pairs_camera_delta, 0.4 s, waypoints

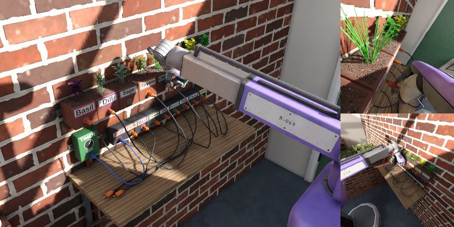R 6 -105 1335, -25 73 64, 76 -26 60, 0, tips 15 39 122, 16 62 122, 7 33 70, -8 29 64, -17 31 56. Base. Camera 878, 0 -85 -53

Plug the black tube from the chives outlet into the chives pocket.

position x=-8 y=-3 z=+5 thumb thumb_x=+3 thumb_y=+19 thumb_z=-9 index index_x=+3 index_y=-20 index_z=-6 middle middle_x=+0 middle_y=+0 middle_z=+0 ring ring_x=+0 ring_y=-1 ring_z=+0 little little_x=+1 little_y=+0 little_z=+0 | base forward=+0 left=-1 turn_left=+0.0
